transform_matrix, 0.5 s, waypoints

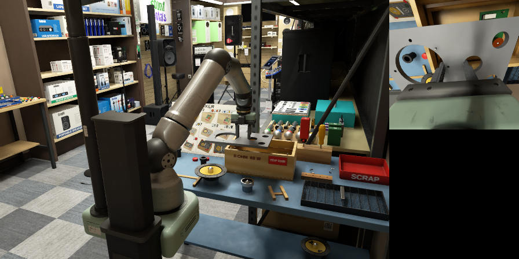R 620 -117 175, -1 0 -100, 2 -100 0, 43. Base. Camera -688 -463 655, 86 40 -31, 40 -91 -4
matrix: 1.000 0.021 -0.008 0.620 0.021 -1.000 -0.003 -0.117 -0.008 0.002 -1.000 0.175; gripper: 0.043
base: 0.000 0.000 0.000

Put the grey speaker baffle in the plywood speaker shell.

matrix: 1.000 0.030 0.004 0.671 0.030 -1.000 0.002 -0.209 0.004 -0.002 -1.000 0.162; gripper: 0.033
